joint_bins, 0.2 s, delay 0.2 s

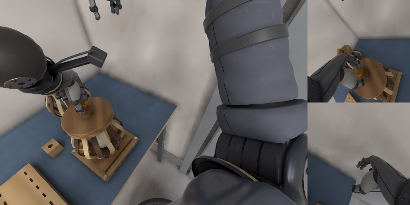R joints 138 18 -124 64 -81 107 -82, 594 -239 453, 0 0 -100, 33 -94 0, 58, tips 15 10 125, 24 83 126, 6 84 126, -10 40 66, -22 39 59. L joints 157 1 -132 115 109 -33 80, 440 -47 287, 0 0 -100, -96 29 0, 36, tips 15 -21 124, 24 -72 125, 6 -72 126, -10 -40 66, -21 -39 60. Torso joints 658. Base. Camera 111 -51 569, 54 -42 -73, -62 -79 0

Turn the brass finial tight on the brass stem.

128 128 128 128 128 128 128 156 128 128 128 128 128 128 128 128 128 128 128 128 128 128 128 103 117 148 98 139 57 186 95 128 128 128 128 128 128 128 128 128 128 128 128 128 128 128 128 128 128 128
